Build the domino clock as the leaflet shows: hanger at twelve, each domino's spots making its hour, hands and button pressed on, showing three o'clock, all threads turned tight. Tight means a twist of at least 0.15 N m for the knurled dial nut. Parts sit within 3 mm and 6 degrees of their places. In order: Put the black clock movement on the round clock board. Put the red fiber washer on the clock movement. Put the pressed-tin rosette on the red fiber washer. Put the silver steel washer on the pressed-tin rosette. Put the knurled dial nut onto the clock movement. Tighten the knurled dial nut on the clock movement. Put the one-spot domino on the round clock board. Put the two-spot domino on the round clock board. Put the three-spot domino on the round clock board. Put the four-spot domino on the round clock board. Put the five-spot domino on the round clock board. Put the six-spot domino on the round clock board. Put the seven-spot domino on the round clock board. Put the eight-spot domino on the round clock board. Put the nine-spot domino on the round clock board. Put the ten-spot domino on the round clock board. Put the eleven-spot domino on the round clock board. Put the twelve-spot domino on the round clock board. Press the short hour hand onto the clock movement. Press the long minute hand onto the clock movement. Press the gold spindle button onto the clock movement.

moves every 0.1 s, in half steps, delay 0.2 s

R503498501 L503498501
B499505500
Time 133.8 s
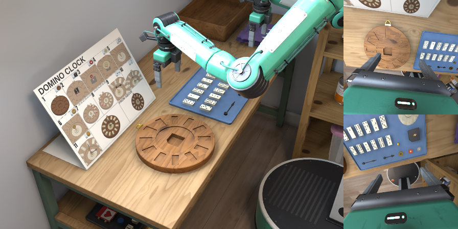C539 R583731651500600500555499584110e668709665 L492729580500600500555500584110e551679508

B497517500
B494533499
B493544499
B492547500
B493542500
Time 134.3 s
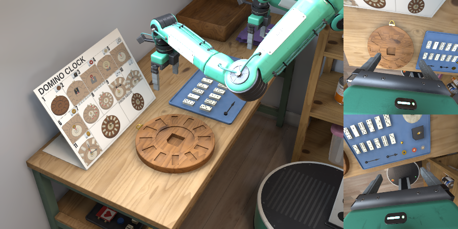C539 R580731644500600500555500584110e666709659 L489729574500600500555500584110e549679502

B495530500
L508492514 B498515500
B499508500
B500513501
B501524503
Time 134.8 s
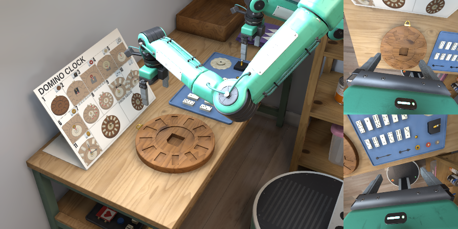C539 R572731627501600501555499584110e659709642 L482730557500600501555499584110e541679486

B501535505
B501545506
B501553506
B501558507
B501562508
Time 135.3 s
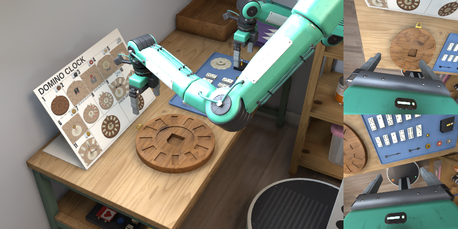C539 R562731612501600500554499584110e649709630 L472730540500600500553500585110e534679472

B501564508
B501566508
B501566508
B501563508
B501558508
